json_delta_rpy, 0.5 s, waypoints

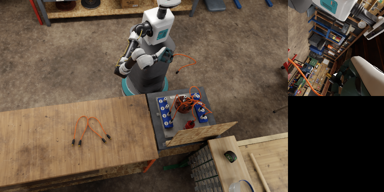R 420 -144 1283, 55 81 -19, -82 57 6, 2, tips 19 36 105, 18 61 106, 7 45 62, -10 43 56, -22 42 51. Base. Camera 1023 -812 2387, -35 29 -89, 47 88 10

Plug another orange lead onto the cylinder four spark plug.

{"arm": {"position": {"x": 1.2, "y": -1.2, "z": -3.8}, "rotation": {"roll": -0.2, "pitch": -0.3, "yaw": 0.0}, "grip": 0.00, "thumb": {"thumb_x": 2.4, "thumb_y": 25.4, "thumb_z": -15.8}, "index": {"index_x": 7.9, "index_y": -29.8, "index_z": -28.1}, "middle": {"middle_x": 0.0, "middle_y": 0.0, "middle_z": -0.1}, "ring": {"ring_x": -0.1, "ring_y": 0.2, "ring_z": -0.1}, "little": {"little_x": 0.5, "little_y": -0.4, "little_z": 0.3}}, "base": {"forward": 0.1, "left": 0.0, "turn_left": 0.0}}
